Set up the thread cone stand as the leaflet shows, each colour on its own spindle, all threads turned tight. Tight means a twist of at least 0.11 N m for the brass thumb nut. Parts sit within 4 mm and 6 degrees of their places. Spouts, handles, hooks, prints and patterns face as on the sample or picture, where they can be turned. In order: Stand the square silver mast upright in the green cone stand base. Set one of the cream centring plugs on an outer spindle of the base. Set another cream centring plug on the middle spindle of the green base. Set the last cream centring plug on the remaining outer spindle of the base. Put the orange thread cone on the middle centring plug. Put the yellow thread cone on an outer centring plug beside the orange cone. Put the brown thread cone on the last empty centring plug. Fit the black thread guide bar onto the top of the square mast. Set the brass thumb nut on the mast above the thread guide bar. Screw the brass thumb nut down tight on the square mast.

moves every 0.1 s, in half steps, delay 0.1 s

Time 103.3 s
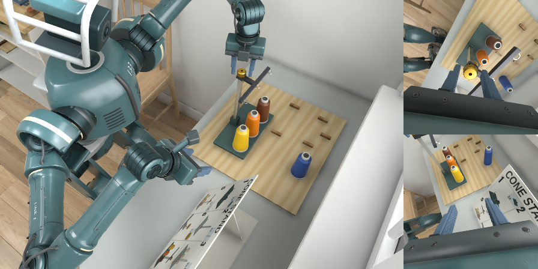C555 R498680351549575545566501425059e420674284 L531684434499600501598501478043e503635503

L500500500500500500460
L500500500500500500460
L500500500500500500461
hold
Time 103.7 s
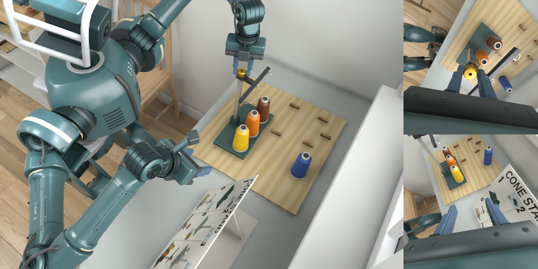C555 R498680351549575545566501425059e420674284 L531684434499600501598501478028e503635503

hold
hold
L500500500500506500500
L500500500500532500500
L500500500500562500500e503506500
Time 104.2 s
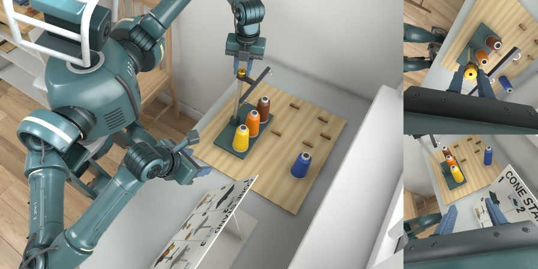C555 R498680351549575545566501425059e420674284 L531684434499600501596501473027e503635503

L500500500500588500500
L500500500500602500500
L501500501500606500500
L501500501500608500500e507510501
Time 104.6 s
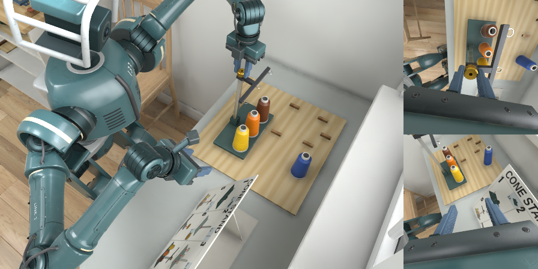C555 R498680351549575545566501425059e420675284 L531684434498600501558502418027e505639503

L500500500500610500500
L500500500500608500500
L500500500499608501500
L500500500499608501500e507512501
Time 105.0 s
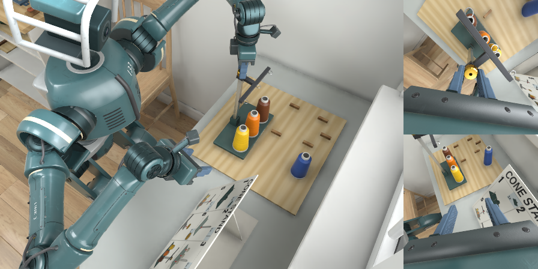C555 R498680351549575545566501425059e420674284 L531684434498600501479501402027e507642503

L499500501499608499500
L499500501499608499500
L500500500500610500500e507512498
L503500500500608500500
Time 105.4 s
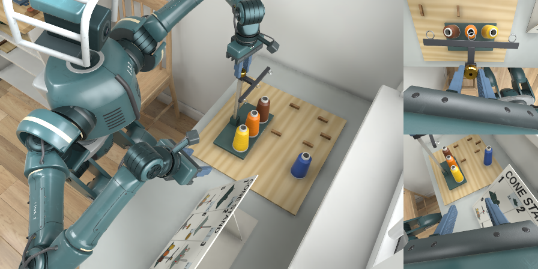C555 R498680351549575545566501425059e420674284 L531684434498600501414499449027e509645503

L500500500500608500500
L501500501499608499500e503510503
L501500501497608500500
L500500500499608499500
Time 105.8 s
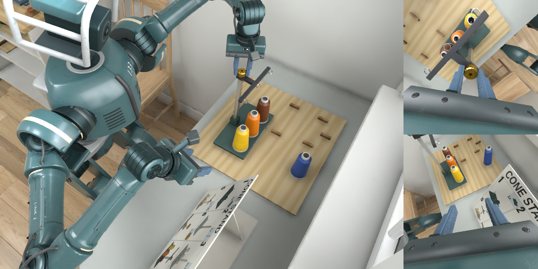C555 R498680351549575545566501425059e420674284 L531684434498600501404498529027e510648503

L500500500499608499500e504508498
L501502499500606500500
L501502499499608501500
L500502500497610500500
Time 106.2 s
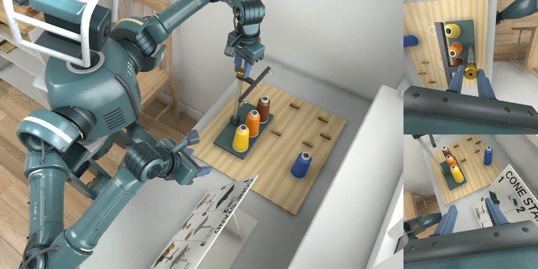C555 R498680351549575545566501425059e420674284 L531684434498600502456498590027e512650502

L500502500497610500500e503508500
L500502500497606500500
L500502500499596501500
L500502500500578500500
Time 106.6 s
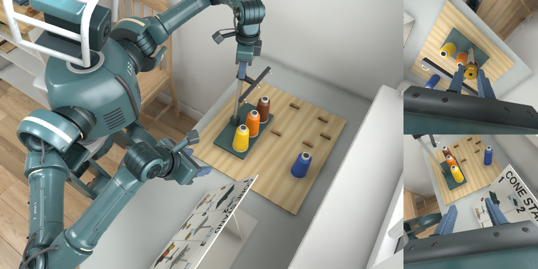C555 R498680351549575545566501425059e420674284 L531684434498600501534499594027e513653502

L500502500500544500500
L500502500500514500500
L500502500500502500500
hold
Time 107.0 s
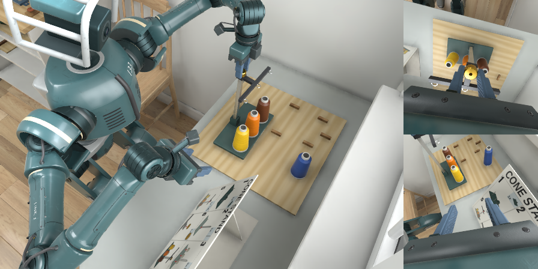C555 R498680351549575545566501425059e420674284 L531684434499600501559500581027e513653502

L500502500500500500516
hold
hold
hold
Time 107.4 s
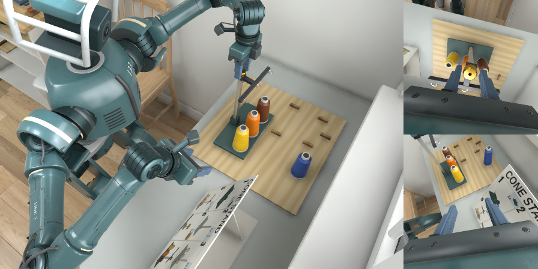C555 R498680351549575545566501425059e420675284 L531684434498600501559500581043e513653502

L500498500500494500500
L500498500500468500500
L500500500500438500500e494488503
L500500500501412499500
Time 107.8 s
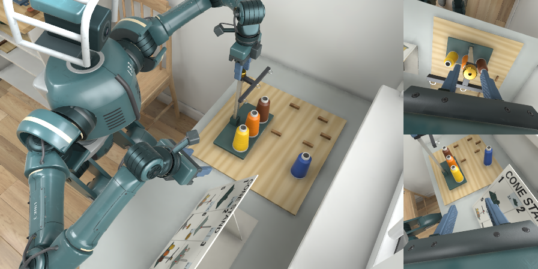C555 R498680351549575545566501425059e420674284 L531684434498600501545500590043e513652502

L500500500501398499500
L501500499500394500500
L500500500500392500500e493486502
L500500500503392500500
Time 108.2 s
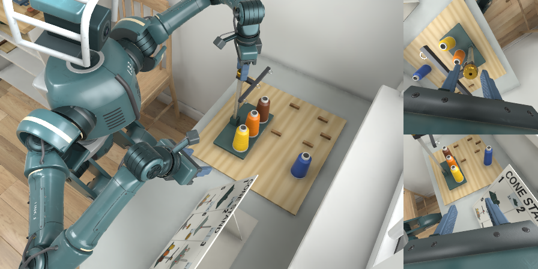C555 R498680351549575545566501425059e420674284 L531684434499600501470499595043e511650503

L500498500503392500500
L500500500500392500500e492488503
L500500500500392500500
L500500500501392499500
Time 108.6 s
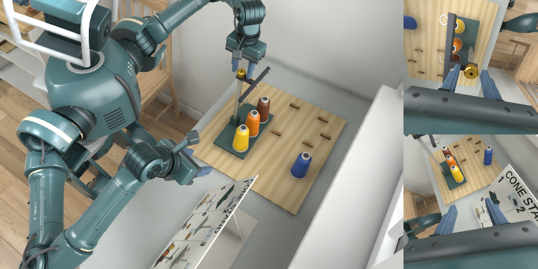C555 R498680351549575545566501425059e420675284 L531684434498600501409498542043e510647503

L500500500501392499500e493486502
L500500500501392499500
L500500500501392499500
L500500500500392500500e492486500
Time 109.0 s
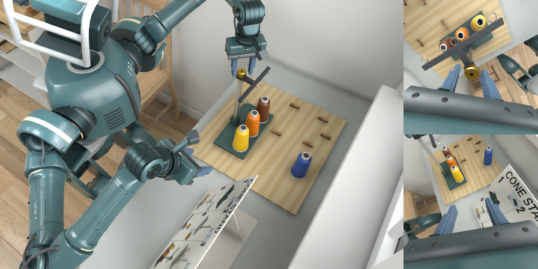C555 R498680351549575545566501425059e420674284 L531684434499600501407499462043e509645503

L500500500500392500500
L500498500501392501500
L500500500503392500500
L500500500501392499500e490482499
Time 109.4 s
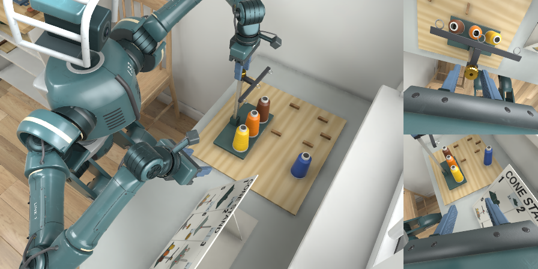C555 R498680351549575545566501425059e420675284 L531684434498600501465500406043e507642503

L499500499501392499500
L499500499500392500500
L500500500500392500500e490482499
L501500501503390500500
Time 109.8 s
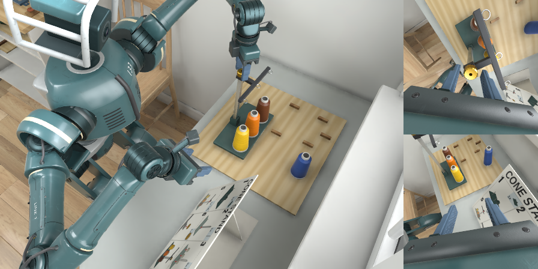C555 R498680351549575545566501425059e420675284 L531684434498600501545501411043e505638503

L500500500503394500500
L500500500500406500500
L500500500500424500500
L500500500500456500500
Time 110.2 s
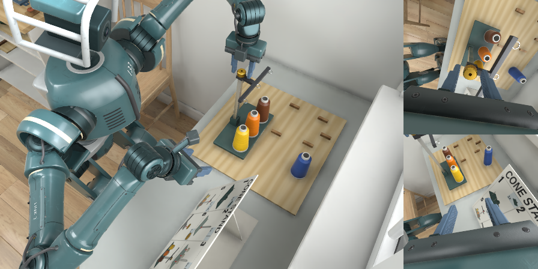C555 R498680351549575545566501425059e420674284 L531684434498600501594502466043e503636503

L500498500500486500500
L500500500500498500500
L500500500
L500500500500500500460
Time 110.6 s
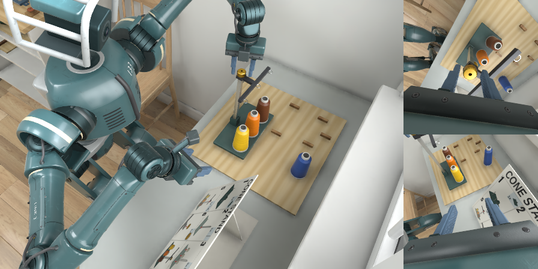C555 R498680351549575545566501425059e420674284 L531684434498600501598502478043e503635503

L500500500500500500460e496492499
L500500500500500500460e496492499
hold
hold
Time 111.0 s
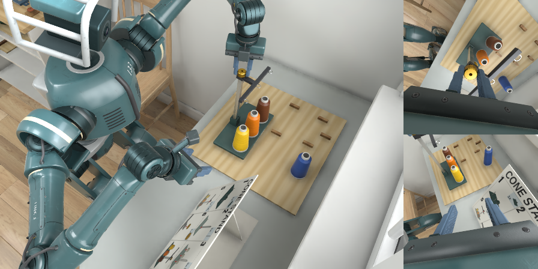C555 R498680351549575545566501425059e420674284 L531684434498600501598502478027e503634503

hold
L500500500500506500500
L500500500500532500500
L500500500500562500500
L500500500500588500500
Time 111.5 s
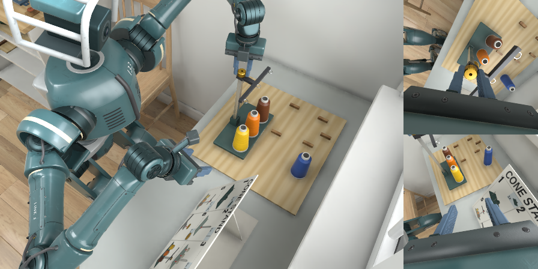C555 R498680351549575545566501425059e420674284 L531684434498600501592502462027e504636503

L500500500500602500500
L500500500499606501500e507514501
L500500500499608501500
L500500500497610500500
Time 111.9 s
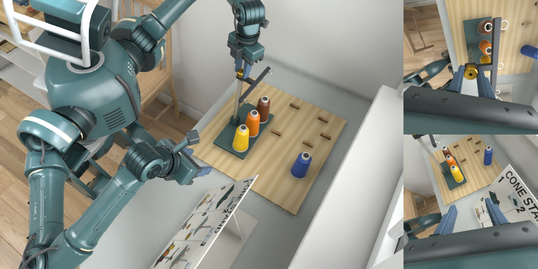C555 R498680351549575545566501425059e420675284 L531684434498600501540502408027e506639503

L500500500497608500500
L500500500499608499500e507512501
L500500500499608499500
L500500500499608501500
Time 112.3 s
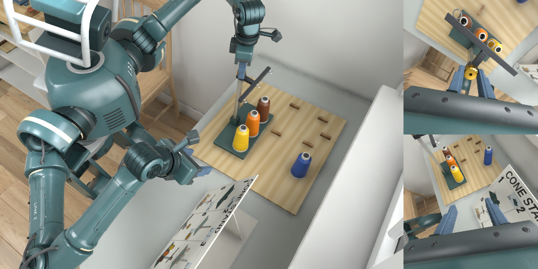C555 R498680351549575545566501425059e420674284 L531684434499600501460501408027e508643503

L501502501499610501500e506510500
L500502500500610500500
L500502500499608499500
L501502501500608500500
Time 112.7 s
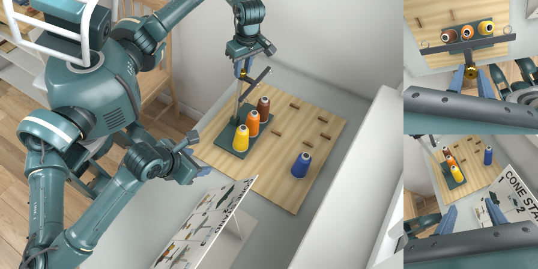C555 R498680351549575545566501425059e420674284 L531684434498600501405499468027e509646503

L501502501500608500500e504510498
L500502500499608501500
L500502500497608500500
L500502500497610500500e506510500
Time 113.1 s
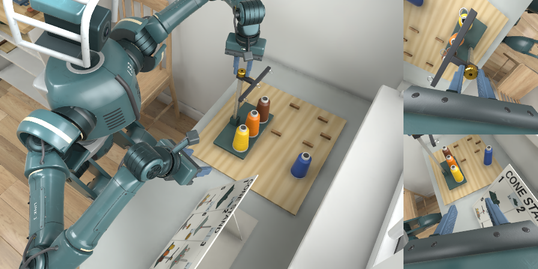C555 R498680351549575545566501425059e420675284 L531684434498600501412498548027e511649503

L500502500500608500500
L501502499500608500500
L500502500499608501500e504510498
L500502500499608501500
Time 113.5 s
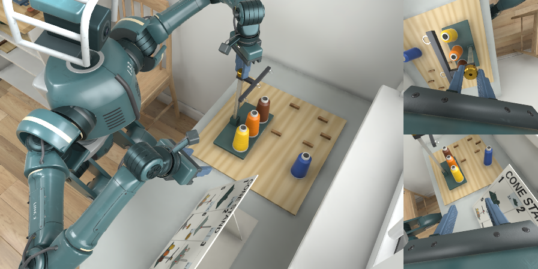C555 R498680351549575545566501425059e420674284 L531684434499600502475498597027e512651502

L500502500499606501500
L500502500499594501500
L500502500499578501500e501506501
L500502500500546500500
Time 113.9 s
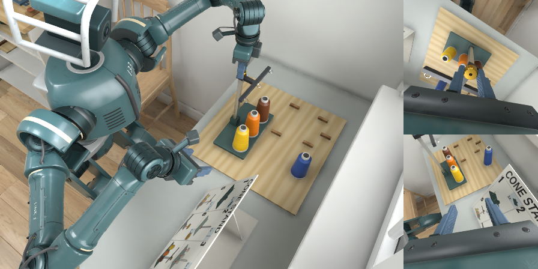C555 R498680351549575545566501425059e420674284 L531684434498600501548500588027e513653502

L500502500500514500500
L500502500500502500500
hold
L501502501500500500516
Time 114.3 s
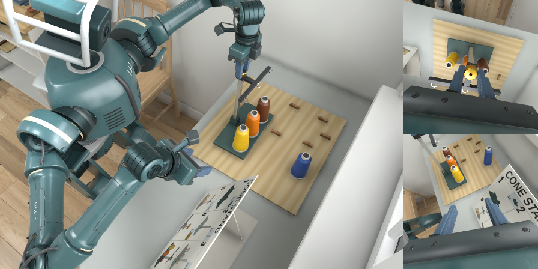C555 R498680351549575545566501425059e420674284 L531684434499600501559500580027e513653502

hold
hold
hold
L499498499500494500500
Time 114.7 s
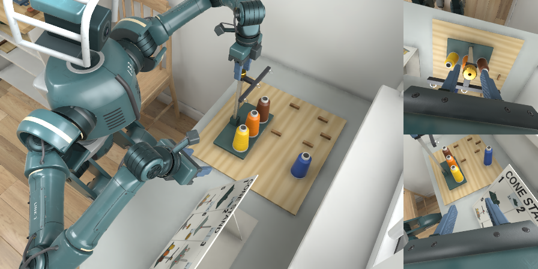C555 R498680351549575545566501425059e420674284 L531685434498600501559500580043e513653502

L499500499500468500500
L500500500500436500500
L501500501501412499500e494488503
L500500500501398499500
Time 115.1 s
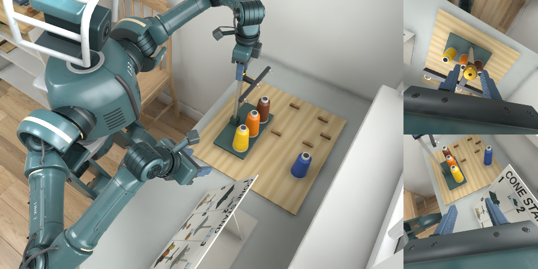C555 R498680351549575545566501425059e420674284 L531684434499600501520499598043e512652502

L499500499500394500500
L500500500500390500500e493488502
L501500501501390501500
L500498500503394500500
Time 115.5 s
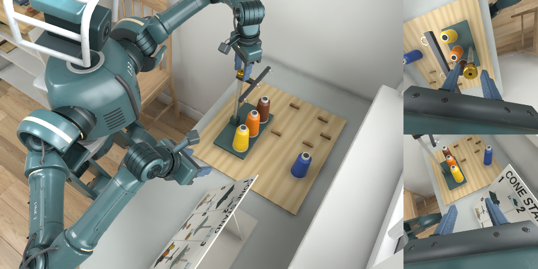C555 R498680351549575545566501425059e420675284 L531684434498600501442498581043e511650503

L501500499501392499500e494486500
L500500500501392499500
L499500501500392500500
L500500500500392500500e493488502
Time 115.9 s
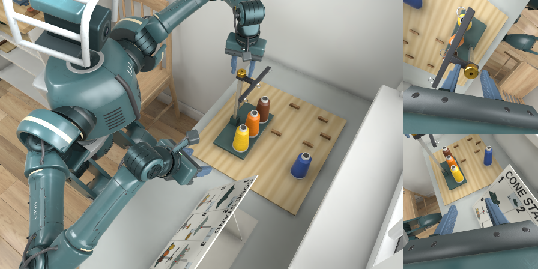C555 R498680351549575545566501425059e420674284 L531684434498600501401498513043e510647503

L501500499501392499500
L499500499501392499500
L500500500500390500500e492486500
L500500500500392500500
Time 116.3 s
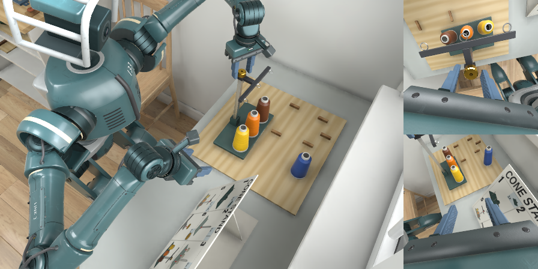C555 R498680351549575545566501425059e420675284 L531685434499600501424499435043e508644503

L500498500503392500500
L500500500503394500500e493484499
L500500500501392499500
L500500500500392500500
